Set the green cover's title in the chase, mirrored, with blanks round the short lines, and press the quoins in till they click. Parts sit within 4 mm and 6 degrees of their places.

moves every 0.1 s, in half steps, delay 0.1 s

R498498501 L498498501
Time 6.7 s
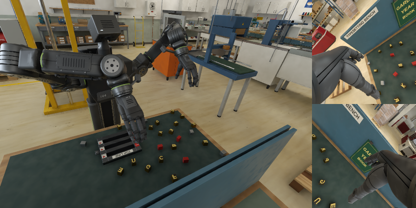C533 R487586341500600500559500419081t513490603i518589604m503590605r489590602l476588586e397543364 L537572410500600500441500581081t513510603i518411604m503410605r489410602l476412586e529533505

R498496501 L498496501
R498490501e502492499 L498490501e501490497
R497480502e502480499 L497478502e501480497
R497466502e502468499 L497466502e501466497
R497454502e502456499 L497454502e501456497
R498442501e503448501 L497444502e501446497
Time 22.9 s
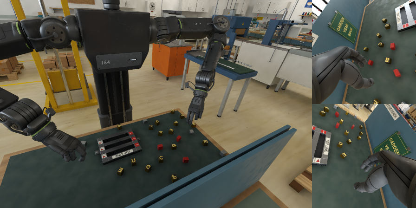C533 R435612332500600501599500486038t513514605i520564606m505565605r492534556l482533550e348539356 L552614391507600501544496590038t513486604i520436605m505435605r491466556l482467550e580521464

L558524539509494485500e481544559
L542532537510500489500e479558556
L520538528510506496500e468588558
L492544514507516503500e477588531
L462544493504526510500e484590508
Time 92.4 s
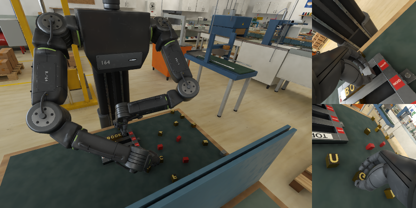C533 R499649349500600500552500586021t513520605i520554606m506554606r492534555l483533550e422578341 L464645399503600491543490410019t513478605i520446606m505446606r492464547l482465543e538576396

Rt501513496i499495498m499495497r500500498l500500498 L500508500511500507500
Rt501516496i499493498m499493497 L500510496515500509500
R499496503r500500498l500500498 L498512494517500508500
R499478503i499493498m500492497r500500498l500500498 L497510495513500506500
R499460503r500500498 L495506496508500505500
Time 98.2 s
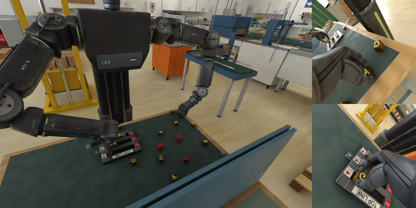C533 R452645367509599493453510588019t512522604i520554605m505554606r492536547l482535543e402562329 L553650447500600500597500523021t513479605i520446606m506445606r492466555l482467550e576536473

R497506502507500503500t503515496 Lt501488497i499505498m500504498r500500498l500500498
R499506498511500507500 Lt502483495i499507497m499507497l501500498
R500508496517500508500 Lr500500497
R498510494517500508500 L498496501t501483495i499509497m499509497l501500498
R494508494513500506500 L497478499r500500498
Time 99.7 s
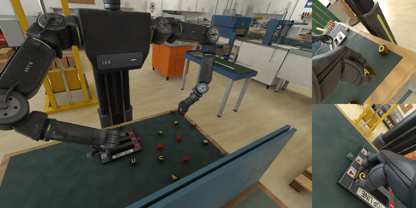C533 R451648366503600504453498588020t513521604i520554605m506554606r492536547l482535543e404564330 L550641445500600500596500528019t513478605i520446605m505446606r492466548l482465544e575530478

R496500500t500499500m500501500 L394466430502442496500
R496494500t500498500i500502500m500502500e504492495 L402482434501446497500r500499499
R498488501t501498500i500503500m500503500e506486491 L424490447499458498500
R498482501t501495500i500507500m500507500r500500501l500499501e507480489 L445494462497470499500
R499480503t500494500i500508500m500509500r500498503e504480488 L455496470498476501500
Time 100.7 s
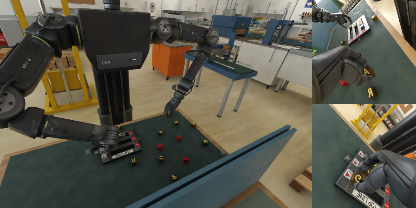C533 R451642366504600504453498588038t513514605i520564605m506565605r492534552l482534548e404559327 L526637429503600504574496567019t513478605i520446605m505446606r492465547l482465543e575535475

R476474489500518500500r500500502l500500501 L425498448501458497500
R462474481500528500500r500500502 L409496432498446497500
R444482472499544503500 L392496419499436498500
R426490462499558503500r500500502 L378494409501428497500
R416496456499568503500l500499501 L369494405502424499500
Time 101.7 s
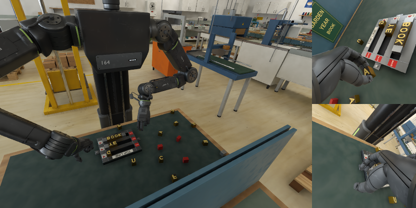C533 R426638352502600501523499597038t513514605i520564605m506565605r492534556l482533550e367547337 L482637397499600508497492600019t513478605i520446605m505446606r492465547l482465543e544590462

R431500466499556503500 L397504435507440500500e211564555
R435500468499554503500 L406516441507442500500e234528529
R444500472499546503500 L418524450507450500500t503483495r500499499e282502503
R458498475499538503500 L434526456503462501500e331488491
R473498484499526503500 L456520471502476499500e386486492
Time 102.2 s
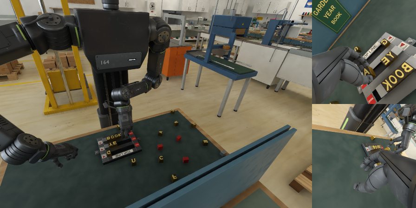C533 R413638346501600500555499584038t513514605i520564605m506565605r492534556l482533550e357541344 L464639385495599511460488591019t514478605i520446605m505446606r492464547l482465543e495597467

L474512486500488500500
hold
hold
hold
hold
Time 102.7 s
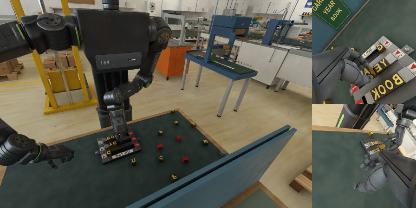C533 R412638344500600500560500580038t513514605i520564605m506565605r492534556l482533550e356540346 L460641383495599511456488589019t514478605i520446605m505446606r492464547l482465543e488596467

Lt500483495
hold
hold
R505498504 L506500501
hold
hold
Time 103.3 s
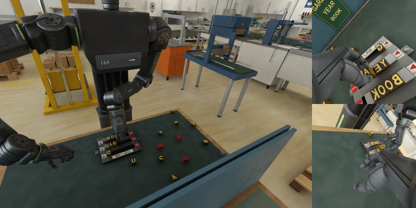C533 R412638345500600500560500580038t513514605i520564605m506565605r492534556l482533550e356540346 L460641383495599511456488589019t513478605i520446605m505446606r492464547l482465543e488596467

hold
hold
L503504501501500494500
L502508499502500492500e481496496
L502514499502500492500e481494496
L500520500
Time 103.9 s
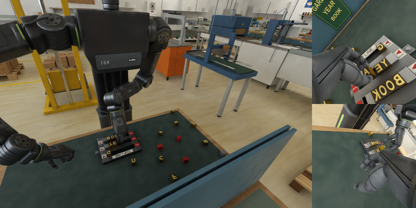C533 R412638345500600500560500580038t513514605i520564605m506565605r492534556l482533550e356540346 L461642383497599512455488589019t513478605i520446605m505446606r492464547l482465543e486596466

L501520502
L501518502
L503510501
L503506498499500498500
L502506499493500497500
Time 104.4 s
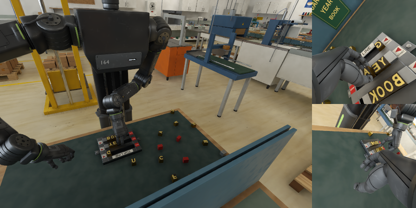C533 R412638345500600500560500580038t513514605i520564605m506565605r492534556l482533550e356540345 L461645382499599512455489589019t513478605i520446605m505446606r492464547l482465543e486596466

L499508503487500494500e494494513
L497510507483500492500
L495510508482500490500
L493508504486500492500
L494506502
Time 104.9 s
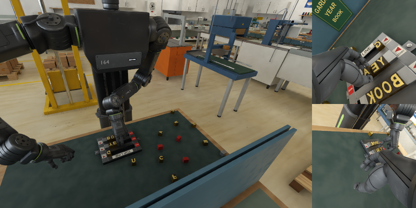C533 R412638345500600500560500580038t513514605i520564605m506565605r492534556l482533550e356540345 L461647383504600503455499589019t513478605i520446605m505446606r492464547l482465543e486595469

hold
hold
hold
hold
hold
L499500503t501491498i499504499m500504498
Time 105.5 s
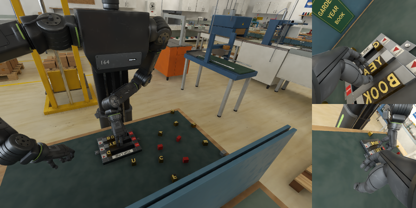C533 R412638345500600500560500580038t513514605i520564605m506565605r492534556l482533550e356540345 L460648382505600501455501589019t513478605i520446605m505446606r492464547l482465543e486595469

Lt499500500i500501500m500501500
Lt500501500i500499500m500499500
L501496502t500502500i500498500m500498500
L501476502t500502500i500498500m500498500
L504456500t500502500i500497500m500497500
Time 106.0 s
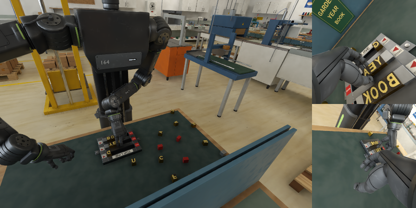C533 R412638345500600500560500580038t513514605i520564605m506565605r492534556l482533550e356540345 L460648382505600501455501589024t513480605i520444606m505444606r492464547l482465543e485595469

L524450489t500507500i500492500m500491500r500501503l500500501
L552458477501502502500t500505500i500492500l501502503
L588474459501504502500r500502506l500502505
L615488446499504503500r500500504l500501502e562524470
L633494437498504501500r500500503l500500501e577528461
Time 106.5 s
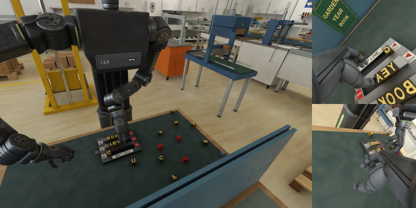C533 R412638345500600500560500580038t513514605i520564605m506565605r492534556l482533550e356540345 L468640378504600501456501590038t513486605i520436606m505435606r492466551l482467547e490596467

L641496432498506501500r500500502l500500501
L643496431498506501500
L643498431r500500502
L643496431499504503500r500500501l500500501
L643496431499504503500r500501501l501500502
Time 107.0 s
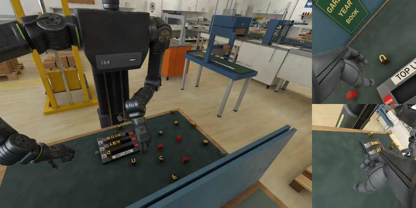C533 R412638345500600500560500580038t513514605i520564605m506565605r492534556l482533550e356540346 L496640364503600501459500591039t513486605i520435606m505435606r492465554l482467548e506601457

L643496431498506501500r500501501
L643496431498506501500e595494440
L644498432498504501500e595488437
L642498433498504501500
L631508438498504501500
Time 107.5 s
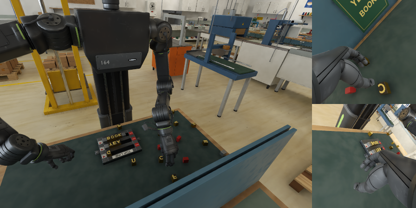C533 R412638345500600500560500580038t513514605i520564605m506565605r492534556l482533550e356540346 L523640350501600501462500593039t513486605i520435606m505435606r492466555l483467550e524600445

L617516445497504502500
L590524459
L567524472498502501500
L540516484
hold
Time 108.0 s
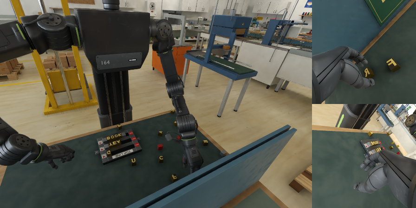C533 R412638345500600500560500580038t513514605i520564605m506565605r492534556l482533550e356540346 L543644340500600500465500594039t513486605i520435606m505435606r492466556l483467550e534597437

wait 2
L501500502
hold
L501502502t500496500i500504500m500504500
L504512502500496500500t500494500i500506500m500506500
L504524502500494500500t500494500i500506500m500506500
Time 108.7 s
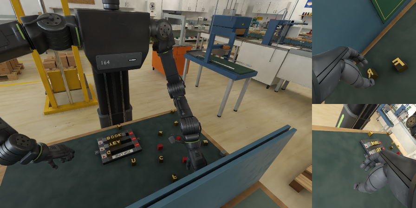C533 R412638345500600500560500580038t513514605i520564605m506565605r492534556l482533550e356540346 L545645339500600500465500594035t513485605i520437606m505437606r492466556l483467550e534596436

L504528502500494500500t500494500i500506500m500506500
L501524502t500494500i500506500m500506500
L501516502t500494500i500506500m500506500
Lt500499499m500507499
Lt500494498i499503499m500503498
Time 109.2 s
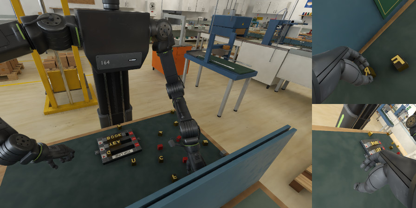C533 R412638345500600500560500580038t513514605i520564605m506565605r492534556l482533550e356540346 L545649339500600500462500592021t513478605i520445606m506445606r492466556l483467550e532597436

Lt501487496i499505498m499505497r500500498l500500498
Lt502481495i499507498m499506497
Lt502483495i499507498r500500497
Ll500500498
L501496502r500500498
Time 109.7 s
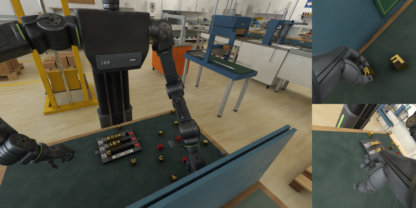C533 R412638345500600500560500580038t513514605i520564605m506565605r492534556l482533550e356540346 L545650339500600500462500592019t513477604i520445606m505445605r492466553l482467548e532597436

L501478502r500500498l501500498
L498456504
L479434516501498502500i499508497r500500498l500499498
L453422530
L420438549504498502500r500500498l500500498
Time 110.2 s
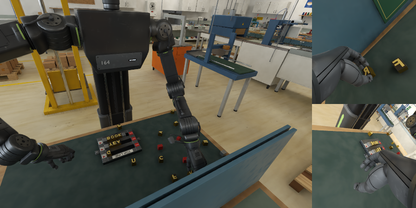C533 R412638344500600500560500580038t513514605i520564605m506565605r492534556l482533550e356540346 L542641341500600501461499592019t513477604i520445605m505445605r492467550l482466545e532597438

L393462563504498502500
L375484572504496502500t501485496r500499498l500499498
L370494575504496502500
L367496577507496503500
L367498577507496503500
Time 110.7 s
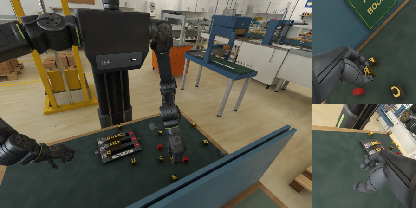C533 R412638345500600500560500580038t513514605i520564605m506565605r492534556l482533550e356540346 L519637354499600503460497591019t513477604i520445605m505445605r492466548l482465543e521600449

L365498578507496503500r499499499e427502556
L368498579505496504500
L368498579505496504500
L368498579505496504500
L367498577507496503500
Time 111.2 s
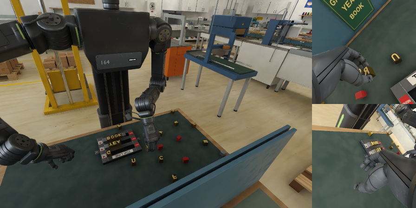C533 R412638345500600500560500580038t513514605i520564605m506565605r492534556l482533550e356540346 L493637369497600507457492590019t513477604i520445605m505445605r491465547l482465543e505600460

L368500576e399476557
L379508570505498504500e407472554
L393516563505498504500
L418520550
L441520537504498502500
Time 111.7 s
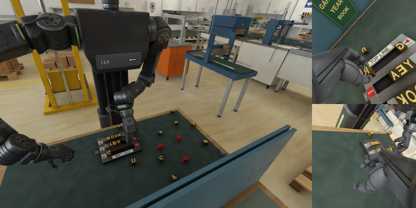C533 R412638345500600500560500580038t513514605i520564605m506565605r492534556l482533550e356540346 L470639382495599510456489589019t513477604i520445605m505445605r491465547l482465543e489595470

L465514522
L482508513t500485495r500499500
hold
hold
hold
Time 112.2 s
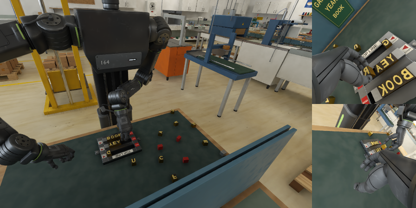C533 R412638345500600500560500580038t513514605i520564605m506565605r492534556l482533550e356540345 L465641385495599511455487588019t512477604i520445605m505445605r492464547l482465543e487594472

hold
L500504500501500494500
L499510498502500489500e479496492
L499516498e479496492
L500520500
L500518500501500497500
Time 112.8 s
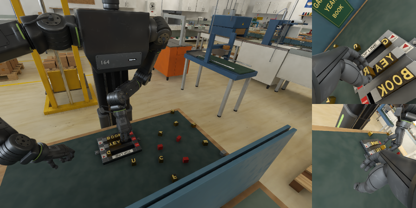C533 R412638345500600500560500580038t513514605i520564605m506565605r492534556l482533550e356540345 L465643385499599512455488588019t512477604i520445605m505445605r492464547l482465543e485594471

L503516501
L504512500
L503508498499500498500
L503506501493500497500
L499506503487500494500
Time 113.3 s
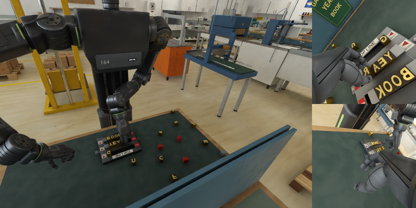C533 R412638345500600500560500580038t513514605i520564605m506565605r492534556l482533550e356540345 L465646384500599512454489588019t512477604i520445605m505445605r492464547l482465543e485594470

L495508508483500492500
L494510509482500490500
L492508505
L494506502491500496500
L496504500
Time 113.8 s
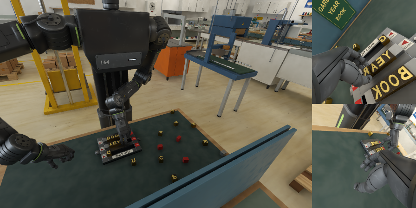C533 R412638345500600500560500580038t513514605i520564605m506565605r492534556l482533550e356540345 L464647385505600503454500589019t512477604i520445605m505445605r492464547l482465543e486593472

hold
hold
hold
R516500511500504500500 Lt502489497i499506499m500506498
R531500518500508500500 L499502503t501496499i500502499m500502499
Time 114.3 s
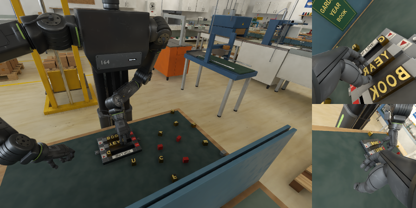C533 R412638345500600500560500580038t513514605i520564605m506565605r492534556l482533550e356540345 L464648385505600501454502589020t512477604i519445605m505445605r492464547l482465543e486593472

R550502530500514500500 Lt500501500i500499500m500499500
R563502540499520498500 L501498502t500501500m500499500
R585504552499528498500 L501476502t500502500i500498500m500498500e508504497
R607506565500534500500 L506454501500502500500t500502500i500498500m500498500e510504501
R623504574500538500500 L531448500502512499500t500506500i500494500m500494500r500501501l500500501e532506506
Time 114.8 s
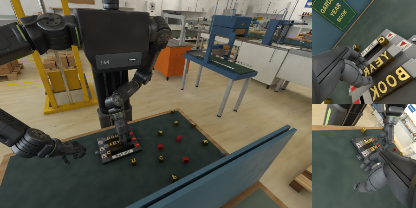C533 R425640352499600500571501570038t513514605i520564605m506565605r492534556l482533550e360544343 L464645385505600501454502589024t511480604i520443605m505443606r492464547l482465543e487594472

R630502578500540500500 L562458496502524499500t501506500i500493500m500493500r500501504l501502502e561510511
R634498581501540497500 L604474493502538499500r500501503l500501504e608514510
R635496582501540497500 L638488490501550497500r500501506l500501503e654510507
R635496582501542497500 L658494488500558496500e690498500
R635496582500544496500 L667496487500562496500r500501504l500500503
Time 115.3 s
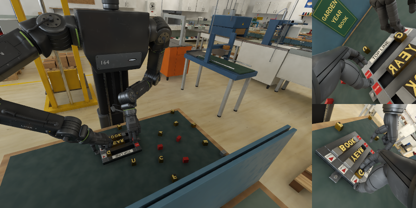C533 R451640368498600500587502550038t512514605i520564605m506565605r492534556l482533550e372558339 L483640383507600501478501598037t512485604i520436605m505436606r492466553l482467546e509596474

R635496578500546496500 L670496487501564494500r500500502
R634496576500546496500 L670496487501564494500
R633496575499546498500 L671496489500564496500l500500501
R631498576499544498500 L672496488501562497500
R632498577499544498500 L672496488501562497500
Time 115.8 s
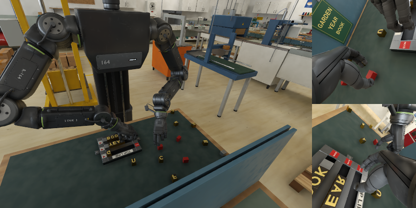C533 R477640383500600501597500523038t512514605i520564605m506565605r492534556l482533550e387581350 L517641380510599497523500597037t512486604i520436605m505436606r492466555l482467549e550582470

R629498577499544498500 L672496488499562498500l501500501
R626498576498542501500 L669496490498560497500
R620500573498540501500 L669496490498556497500
R609508568498538501500e610548599 L671496489497554495500
R596518562500534500500 L671494486495554496500
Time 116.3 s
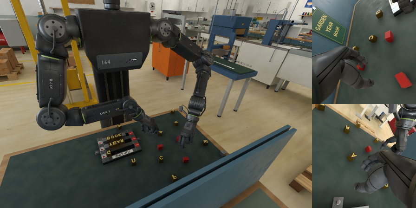C533 R503640397500600500600500495038t512514605i520564605m506565605r492534556l482533550e410597369 L550641378511599493561499579037t512486604i520436605m505436606r492466555l482467550e573559460

R577524551500528500500 L667492484494556499500
R560526538500520500500 L664492482493560500500
R538522526498514501500 L650498483493560500500
L633510486493556500500
L605520490496544500500
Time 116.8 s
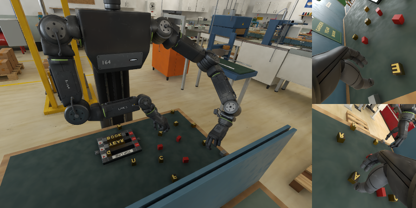C533 R515644405499600500598501481038t512514605i520564605m506565605r492534556l482533550e422600381 L583641374509599486586499551037t512486604i520436605m505436606r492466555l482467550e574561448

R498502501499500498500 L577524494497534499500
L546520497499522498500
hold
hold
hold
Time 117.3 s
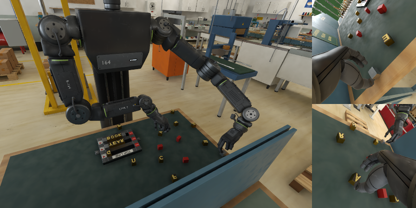C533 R515645405500600500598500481038t512514605i520564605m506565605r492534556l482533550e422600381 L594645373506598484593500537037t512486604i520436605m505436606r492466555l482467550e571565434

hold
L496498500500500500500
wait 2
R496498500
R493498500
L498498501
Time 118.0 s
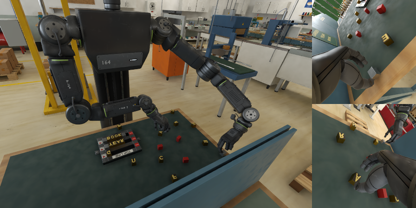C533 R515645405500600500598500481038t512514605i520564605m506565605r492534556l482533550e421600381 L594645373506598484593500537037t512486604i520436605m505436606r492466555l482467550e571565434

hold
hold
hold
R497512502500502500500t500503500i500497500m500498500
R495524503500504500500t500505500i500495500m500495500
R495530503t500505500i500495500
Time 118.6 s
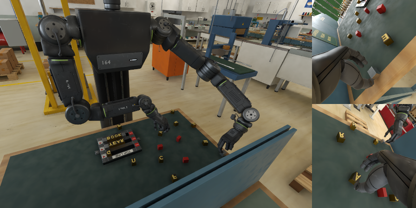C533 R515646404500600500598500481036t513515605i520563605m506564605r492534556l482533550e421600381 L594645373506598484593500537037t512486604i520436605m505436606r492466555l482467550e571566434

R497526502t500505500i500495500m500496500
Rt500505500i500495500m500496500
R498508501i500495500m500496500
Rt500505500i500494500m500496500
Rt500500499i500499500m500495500
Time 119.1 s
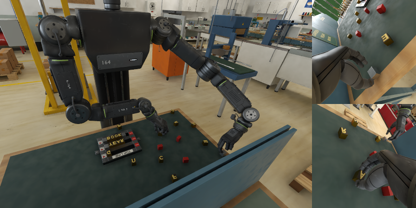C533 R514650405500600500598500479022t513521605i520556606m506557605r492534556l482533550e421600382 L594645373506598484593500537037t512486604i520436605m505436606r492466555l482467550e571566434

Rt500501499i499499499m499500500
Rt501507498i499496499m500498499r500500499
Rt501514497i499494498m500497498r500500497l501500498
R498496501t502517496i499492498m500494498
R498478501
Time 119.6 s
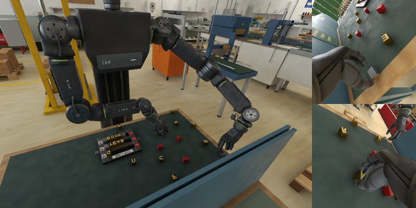C533 R514650405500600500598500479020t512522604i520554605m506556605r492534554l482533549e421600382 L594645373506598484593500537037t512486604i520436605m505436606r492466555l482467550e571566434

R496456500500498500500i499492498r500500498l501500498
R484432494500486500500t501514496r500500498e495492463
R470422483501470502500r500500498l501500498
R451438472499450503500
R438462461500432504500r500500498l500500498
